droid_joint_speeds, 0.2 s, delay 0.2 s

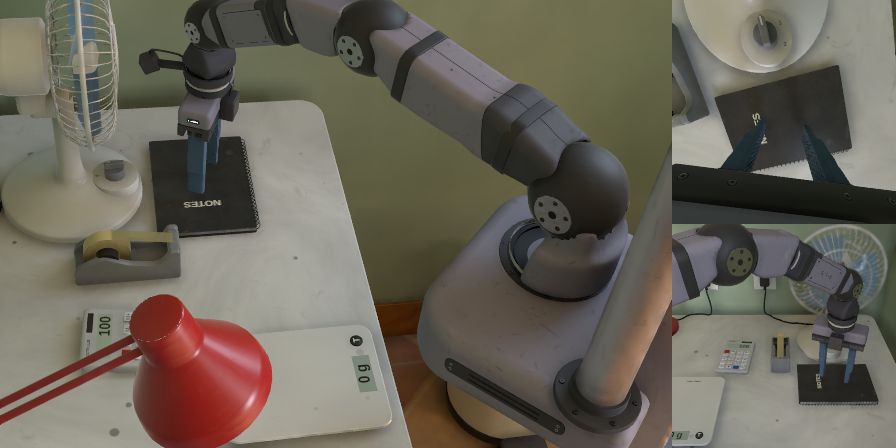R joints 8 75 47 2 56 -31, 638 -70 44, 4 2 -100, 38 -93 0, 58. Torso joints 830. Camera -145 872 1186, 35 -61 -71, -82 -57 8

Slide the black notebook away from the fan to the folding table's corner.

[0.02, 0.12, -0.10, 0.02, -0.04, -0.03, 0.55, 0.000]
